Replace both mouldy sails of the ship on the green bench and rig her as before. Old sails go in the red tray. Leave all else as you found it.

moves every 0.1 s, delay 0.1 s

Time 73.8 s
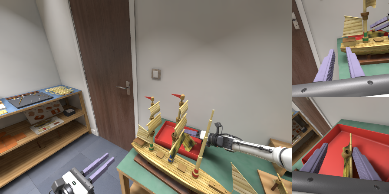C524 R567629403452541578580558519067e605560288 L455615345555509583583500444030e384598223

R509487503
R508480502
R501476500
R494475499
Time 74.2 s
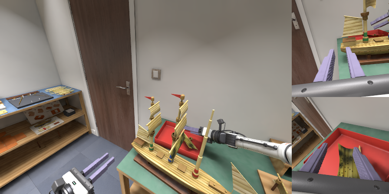C524 R570623403452541578580558519068e607557287 L455615345555509583583500444030e384598223

R490478498
R491484498
R496493499
hold
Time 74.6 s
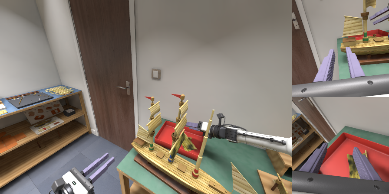C523 R567614403452541578580558519068e610550286 L455615345555509583583500444030e384598223

hold
hold
B498500496
B491500483
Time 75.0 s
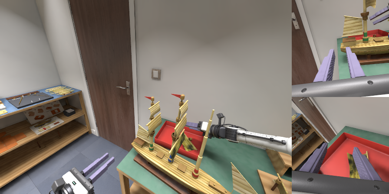C524 R566614403452541578580558519068e610550286 L455615345555509583583500444030e384598223

B482501466
R503498498 L502498499 B475501451
L502499499 B470501442
R501500499 B467502437
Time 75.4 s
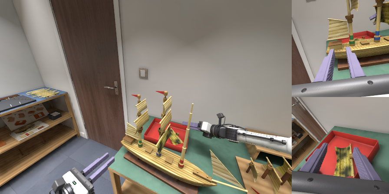C524 R567614403452541578580558519068e608550290 L455615346556509583583500444030e383598222

B468502437
B471502442
B476501453
B484501469
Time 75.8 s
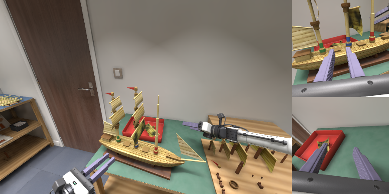C523 R567614403452540578579558519068e610550286 L455615346555509583583500444030e384598224

R498500501 B493500486
R497501502 L497501501
L498501501
hold
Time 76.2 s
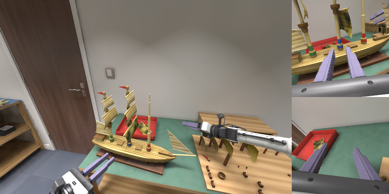C524 R566614403452540578579558519068e610550285 L455615345555509583583500444030e384598223

hold
R500500500
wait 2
R511498495500501498475
R523496489500503495500
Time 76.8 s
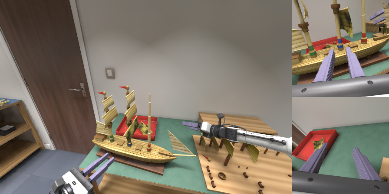C524 R566614403452541578580558519068e610550286 L455615345555509583583500444030e384598223

R534494483500506492500
R540494480500508488500
R542495480500509486500
R540495482501510486500
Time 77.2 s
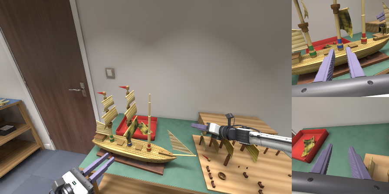C523 R583612395467547582589544510043e620543274 L455615345555509583583500444030e384598223

R538496484501510485500
R538498484500510485500
R539499485500510485500
R541502485500510486500
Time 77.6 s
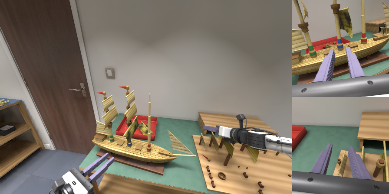C524 R598610388489551586597526498043e625541267 L455615345555509583583500444030e384598223

R543507487500509486500
R544512490500509487500
R536513495500507491500
R525512498500504495500
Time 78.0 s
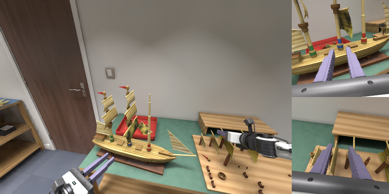C523 R616613382512551585599504483043e627542261 L455615345555509583583500444030e384598223

R512507499
hold
R500500500
hold
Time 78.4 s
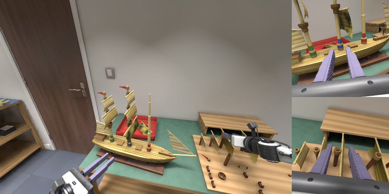C524 R623616381517550585598500480043e627543262 L455615345555509583583500444030e384598223

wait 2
R499506506
R499511512
R499511512
R501508509
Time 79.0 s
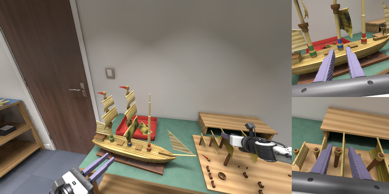C523 R623619383517550585598500480043e625544265 L455615345555509583583500444030e384598223

R501507507
R501508506
R501505504
hold
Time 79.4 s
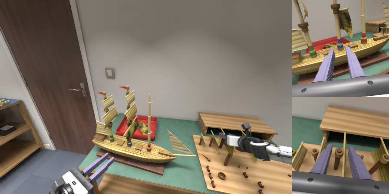C524 R624623387517550585598500480043e623546269 L455615345555509583583500444030e384598223

hold
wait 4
R501499501
hold
R500500500
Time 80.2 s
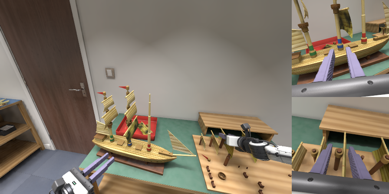C524 R624622388517550585598500480043e623546270 L455615345555509583583500444030e384598223

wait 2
R500500500500500500460
R500500500500500500460
R500500500500500500460
hold
R500500500500500500463
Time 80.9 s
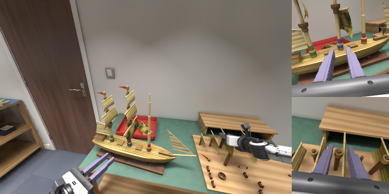C524 R624622388517550585598500480028e623546270 L455615345555509583583500444030e384598223

hold
R500493500
R500481500
R500469500
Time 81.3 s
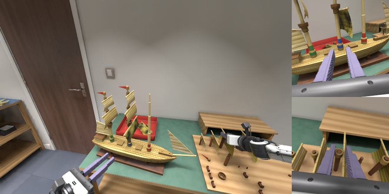C524 R624620387517550585598500480026e623545269 L455615345555509583583500444030e384598223

R500462500
R500459500e508490484
R500458500e508496484
R497457500
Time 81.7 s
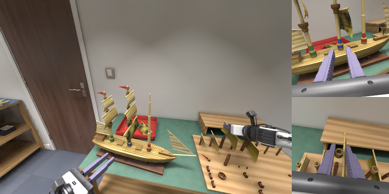C524 R624603387517550585598500480026e626540264 L455615345555509583583500444030e384598223

R491455499
R481457497
R469462495500500499500
R462467494500501499500
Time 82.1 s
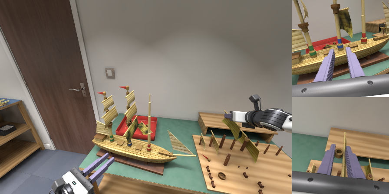C523 R617584386517550585598500480026e628537259 L455615345555509583583500444030e384598223

R458470494
R457472493500501500500
R456473493500502500500e492485515
R456474493e489482518
